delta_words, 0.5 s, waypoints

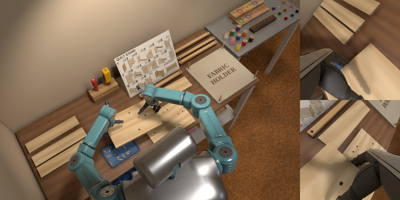R -44 1436 769, -46 85 -26, 75 53 40, 96, tips 15 -12 123, 21 106 124, 4 107 125. L -235 1439 663, 45 85 26, 74 -52 42, 96, tips 16 12 123, 22 -106 124, 5 -107 125. Base. Camera 2397, -2 86 51, 100 2 0

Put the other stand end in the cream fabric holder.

R left 16 up 1 near 11 tipnear 1 ccw 1 tipleft 3 close 7t500500500i500476505m500472501 L right 15 up 2 away 7 tipaway 2 cw 1 tipright 2 close 8t500500500i499515503m499522501 B500500500
